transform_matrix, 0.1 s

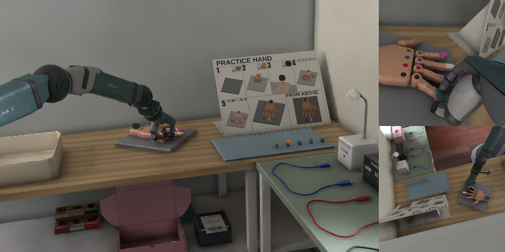R 605 581 23, -14 23 -96, 91 42 -3, 1, tips 18 34 106, 19 56 108, 6 44 69. Base. Camera 450 -939 591, 16 93 -32, 98 -19 -6
matrix: -0.400 0.906 -0.136 0.605 0.878 0.422 0.226 0.581 0.262 -0.029 -0.965 0.023; gripper: 0.001; thumb: 0.018 0.034 0.106; index: 0.019 0.056 0.108; middle: 0.006 0.044 0.069
base: 0.000 0.000 0.000

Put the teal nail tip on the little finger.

matrix: -0.399 0.907 -0.135 0.605 0.879 0.420 0.226 0.581 0.262 -0.028 -0.965 0.022; gripper: 0.003; thumb: 0.018 0.032 0.106; index: 0.019 0.058 0.108; middle: 0.006 0.044 0.070
